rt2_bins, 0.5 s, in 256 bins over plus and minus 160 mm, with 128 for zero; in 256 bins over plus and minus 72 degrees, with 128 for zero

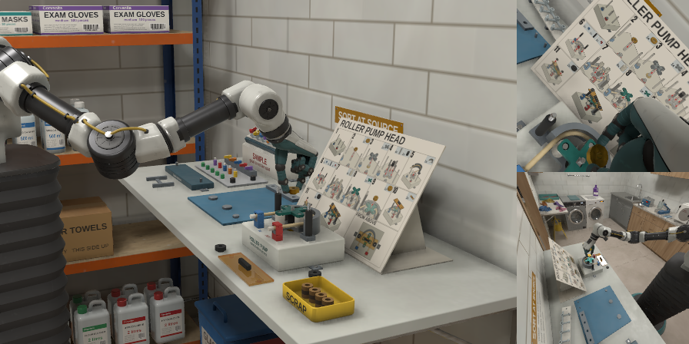R 498 -596 158, 0 0 -100, 100 5 0, 13, tips 15 26 124, 15 64 125, 7 45 63, -10 43 56, -22 41 51. Base. Camera -451 -1739 554, 58 78 -24, 80 -60 0

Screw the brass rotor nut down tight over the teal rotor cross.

0 127 128 126 128 128 128 255 128 128 128 128 128 128 128 128 128 128 128 128 128 128 128 128 128 128
